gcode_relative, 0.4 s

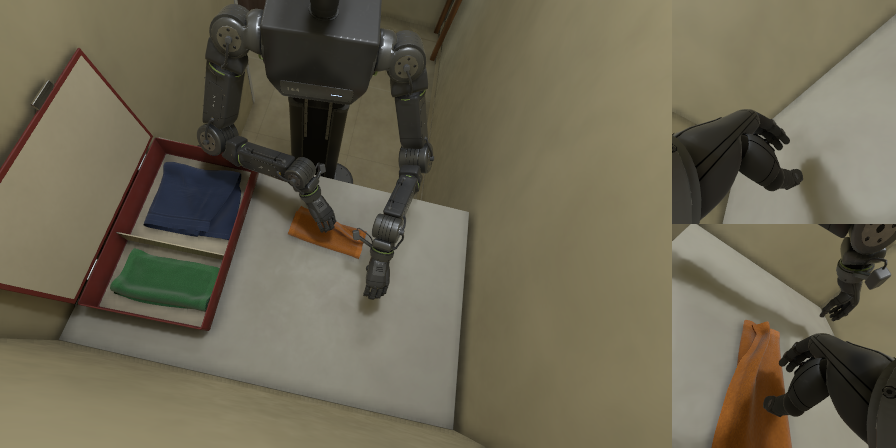R 371 64 86, 2 2 -100, 67 74 3, 44, tips 13 11 104, 18 67 105, 3 68 105, -11 68 102, -23 70 92. L 580 212 121, 17 0 -98, -98 4 -17, 36, tips 12 -15 104, 18 -64 105, 4 -64 105, -10 -64 102, -23 -66 92. Base. Camera 773 35 1097, -36 6 -93, -8 99 10

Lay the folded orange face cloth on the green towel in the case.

T1 G91 G1 X3.6 Y3.9 Z-2.3 A0.0 B0.1 C5.2 S44.0
T2 G91 G1 X0.0 Y0.0 Z0.0 A0.0 B0.0 C0.0 S36.3
